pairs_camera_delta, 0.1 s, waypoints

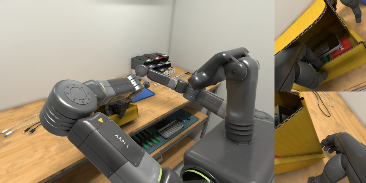R -87 71 966, -5 96 27, -100 -5 -1, 76, tips 15 1 124, 21 92 125, 4 93 125, -12 93 122, -28 94 108. L -89 114 793, -5 90 44, 68 36 -64, 0, tips 16 -34 123, 20 -46 124, 6 -48 125, -13 -50 122, -27 -55 109. Base. Camera 1384, 3 -88 -47

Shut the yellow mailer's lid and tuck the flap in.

R: position x=+5 y=+3 z=-6 rotation rx=+6.0 ry=-1.7 rz=+3.6 grip=-1 thumb thumb_x=+0 thumb_y=+0 thumb_z=+0 index index_x=+0 index_y=+0 index_z=+0 middle middle_x=+0 middle_y=+0 middle_z=+0 ring ring_x=+0 ring_y=+0 ring_z=+0 little little_x=+0 little_y=+0 little_z=+0 | L: position x=+8 y=+27 z=+1 rotation rx=+8.6 ry=-2.7 rz=+5.6 thumb thumb_x=+3 thumb_y=-20 thumb_z=-8 index index_x=+0 index_y=+13 index_z=-6 middle middle_x=-1 middle_y=+8 middle_z=-4 ring ring_x=+1 ring_y=+2 ring_z=-1 little little_x=+0 little_y=+1 little_z=+0 | base forward=-1 left=+0 turn_left=+0.0
